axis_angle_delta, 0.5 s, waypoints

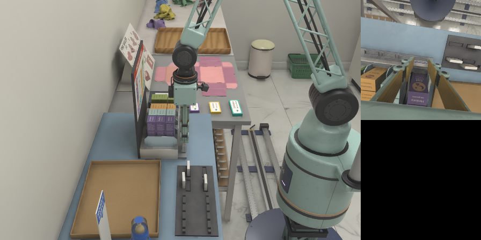R 550 -51 88, 0 0 -100, 0 100 0, 47. Camera 556 1067 914, 1 -83 -56, -100 -1 0

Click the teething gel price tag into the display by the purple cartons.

position: 0.0 0.0 -3.3; gripper: 3.8
